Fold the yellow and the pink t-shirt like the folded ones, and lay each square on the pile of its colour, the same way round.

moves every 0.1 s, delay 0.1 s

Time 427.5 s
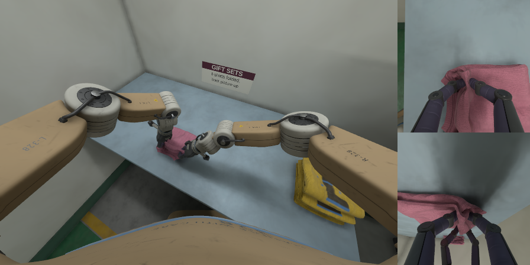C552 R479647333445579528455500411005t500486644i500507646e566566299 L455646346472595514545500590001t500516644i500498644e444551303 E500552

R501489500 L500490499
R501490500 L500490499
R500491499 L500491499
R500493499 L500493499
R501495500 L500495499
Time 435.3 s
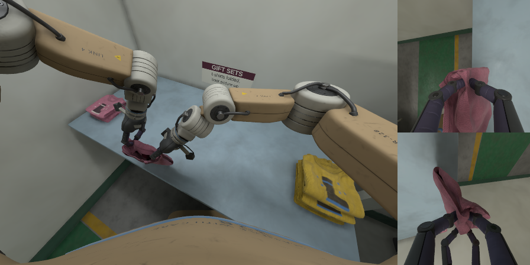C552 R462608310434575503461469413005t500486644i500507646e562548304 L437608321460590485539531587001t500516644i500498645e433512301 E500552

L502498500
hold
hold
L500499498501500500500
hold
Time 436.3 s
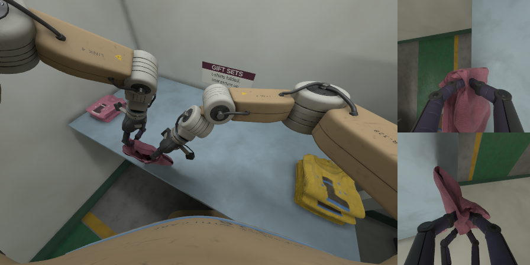C552 R461608310434575503461469413005t500486644i500507646e562548304 L437608322460591486539531587001t500516644i500498645e433512301 E500552

B512524499
B516531499
B519538498
B521543498
B524548498
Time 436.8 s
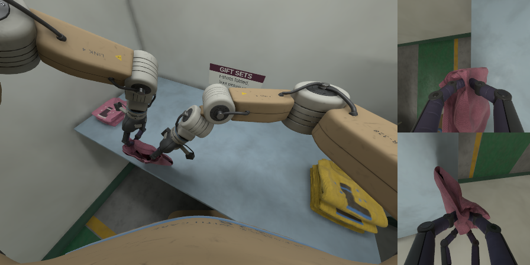C552 R462608310434575503461469413005t500486644i500507646e564548303 L437608322460591486539531587001t500516644i500498645e435512300 E500552

B526553497
B528557497
B530560497
B532564497
B532564497
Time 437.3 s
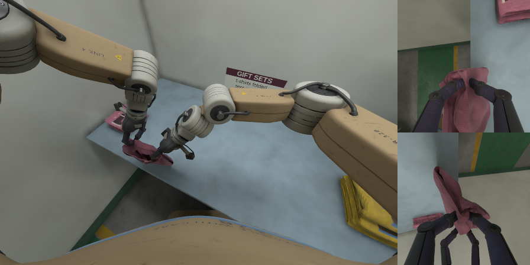C552 R462608310434575503461469413005t500486644i500507646e562548304 L437608322460591486539531587001t500516644i500498645e433512301 E500552

B532565497
B532564497
B532564497
B531563497
B529560497
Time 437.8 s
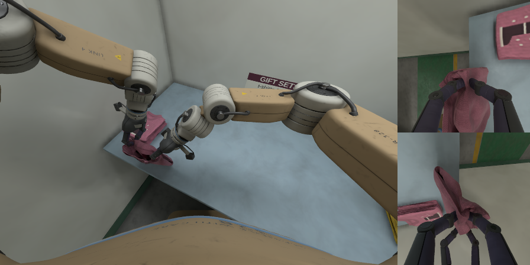C552 R462608310434575503461469413005t500486644i500507646e565548303 L437608322460591486539531587001t500516644i500498645e437512299 E500552

B528556497
B526553498
B524548498
B521543498
B518536498
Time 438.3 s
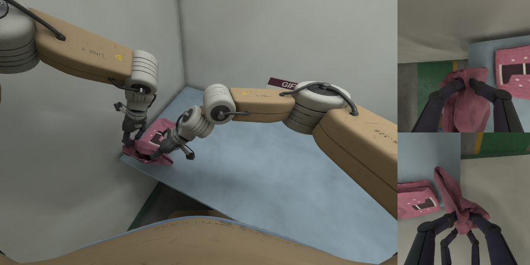C552 R462608310434575503461469413005t500486644i500507646e565548303 L437608321460591486539531587001t500516644i500498645e436511300 E500552

B514529498
B511523499
B508516500
B505508500
hold
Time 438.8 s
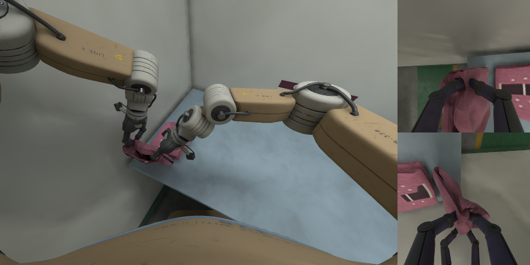C552 R462608310434575503461469413005t500486644i500507646e564548304 L437608321460591486539531587001t500516644i500498645e435511300 E500552

hold
hold
hold
hold
hold
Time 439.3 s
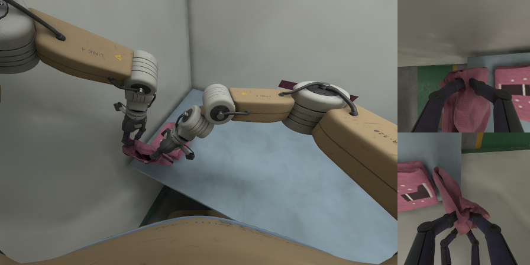C552 R462608310434575503461469413005t500486644i500507646e562548304 L437608322460591486539531587001t500516644i500498645e433512301 E500552

hold
hold
hold
hold
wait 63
R503499503 L503499503
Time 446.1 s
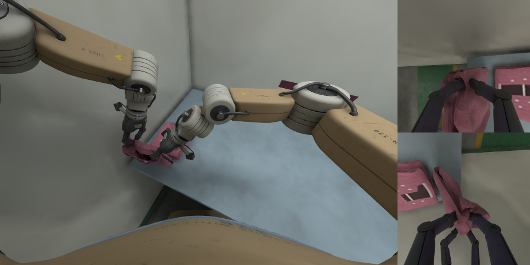C552 R462608310434575503461469413005t500486644i500507646e562548304 L437608322460591486539531587001t500516644i500498645e434512301 E500552

R506500507501500500500 L505500507501500500500
R507500509 L507500509
R507500509501500500500 L507500509501500500500
R507500510 L506500508501500499500
R507501510501500500500 L506500508501500499500
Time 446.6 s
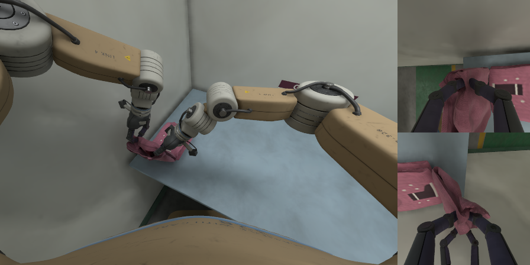C552 R464609314434575504461471413005t500486644i500507646e564548304 L440609326460591487539530587001t500516644i500498645e437513301 E500552

R507501509 L506500509
R507501510501500499500 L506501510502500500500
R507500510 L506501509
R506500510501501499500 L506500509
R506500510502501499500 L505500509502500499500
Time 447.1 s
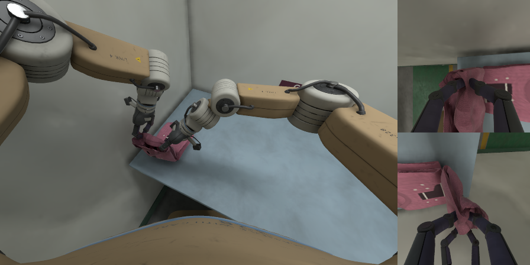C552 R468610320435576505461472412005t500486644i500507646e566548304 L442610332461591488539528588001t500516644i500498645e442516302 E500552

R506500511504500499500 L505500510504500498500
R505500511504500499500 L505500510505500498500
R505501510504500498500 L505500511505500498500
R506501510504500498500 L505501510504500498500
R506500511504500498500 L505501510504500499500
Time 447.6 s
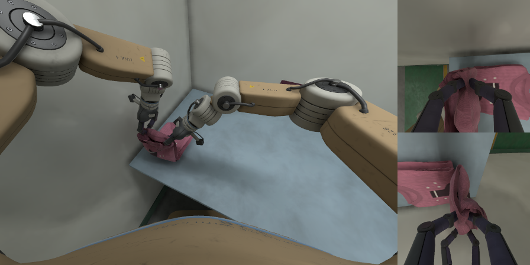C552 R470611327437577510460479411005t500486644i500507646e567547305 L445610338464593494540521589001t500516644i500498645e444518302 E500552

R506500511504500498500 L506501510504501499500
R506500510504500498500 L506500510504501498500
R505501510504501498500 L505500509504500498500
R505501510504500499500 L504501509504500498500
R505501509505500499500 L505502509505500498500
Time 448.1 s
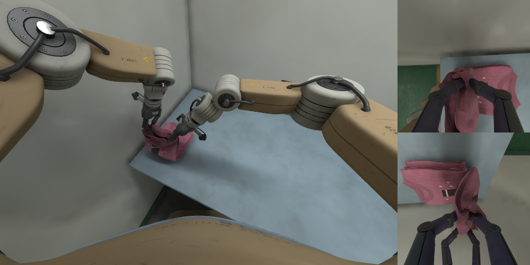C552 R473612333440578516459486410005t500486644i500507646e567546305 L448612344466594501541514590001t500516644i500498645e446520302 E500552

R505502509505500498500 L505502509505500498500
R505503508504500498500 L504503508505500498500
R505504508504500498500 L504504507504500498500e499510502
R505504508505500498500 L504504507504500498500e499513503
R504504508505500498500 L504504508505500498500e499513503
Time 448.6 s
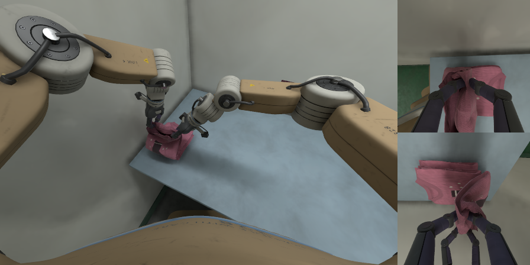C552 R476614339442579521459495409005t500486644i500507646e567546305 L451614350470595508541505591001t500516644i500498645e445522303 E500552

R504505507504500498500 L504505507505500498500
R504506507504501498500 L503506506505500498500
R504506507505501498500 L503506506505500498500
R504506506505500498500 L503506506504500498500
R503503504 L502503503503500499500
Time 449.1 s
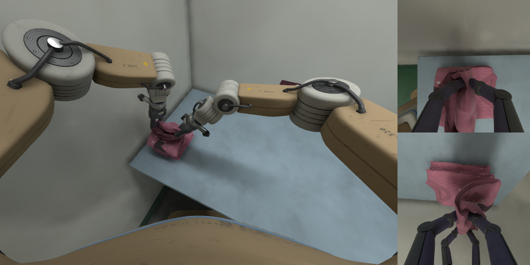C552 R478618343445579528459504409004t500486644i500506646e566547305 L453618355473595516541496591001t500516644i500498645e444526304 E500552

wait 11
L499499498
hold
hold
L500498498
hold
R502501501501500499500 L502500500
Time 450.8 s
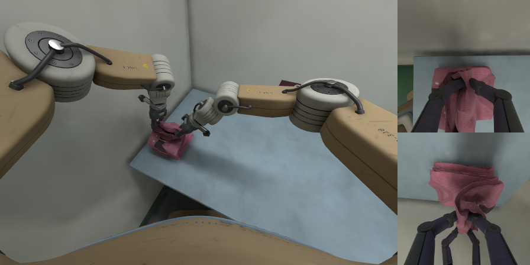C552 R478619344445579529459505409004t500486644i500506646e566547304 L453619356474595517541495591001t500516644i500498645e443527304 E500552

R504503503502500499500 L504503503502500499500
R506505505503500499500 L505505504503500498500e502514501
R506506505503500499500 L504505505503500499500
R505506505503500499500 L504506504503500499500
R504506504503500499500 L504506504503500499500
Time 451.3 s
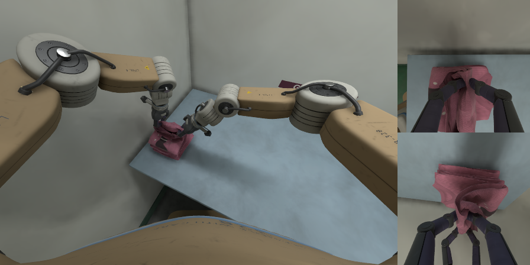C552 R480621347447578532459509409004t500486644i500506646e566549304 L455621358475595520540491591001t500516644i500498645e444530304 E500552

R504505504503500499500 L503505503503500498500
R504505504503500499500 L503505503503500498500
R503506504503500499500 L502506503503500499500e501513501
R502506504502500499500 L502506504e505516500
R502506503502500499500e496502499 L502506503502500499500
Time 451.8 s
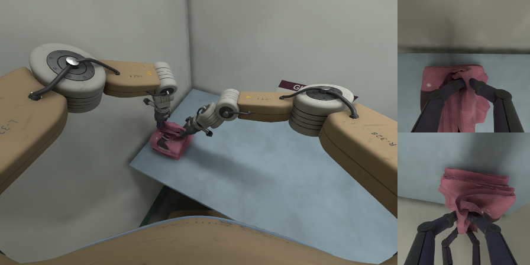C552 R482625350448578536460515410004t500485644i500506646e566551304 L457625361477594525540485590001t500516644i500498645e444535304 E500552

R503506503502500499500 L502506502
R503506503502500499500 L501506502502500499500
R502507502502500499500 L502507501502500499500
R502506502 L502507502502500499500
R502506502502500499500 L501506502502500500500
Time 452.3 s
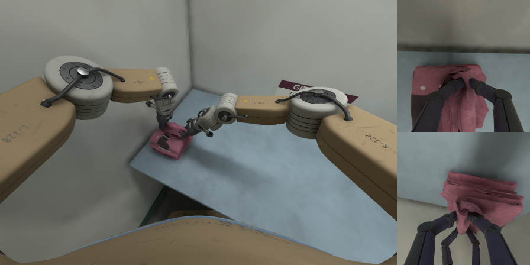C552 R483629352449578538460518410004t500485644i500506646e565552304 L458629363479594527540483590001t500516644i500498645e445538304 E500552

R501504501 L501504500502500500500
hold
hold
hold
hold
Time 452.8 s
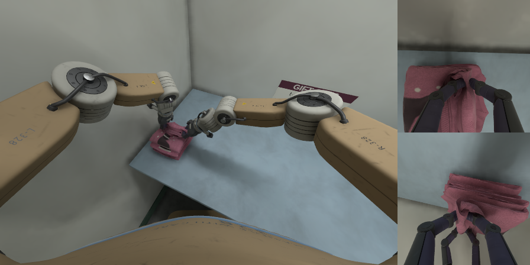C552 R484631353450577539460519410004t500485644i500506646e564554303 L458631364479593529540481590001t500516644i500498645e446540304 E500552

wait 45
R500499498 L499498497499500500500
R500499496499500501500 L499499496
R500499495 L498499495499500500500
R499499495 L498499494499500501500
R499500495499500500500 L498499493
R499500494 L498500493499500500500
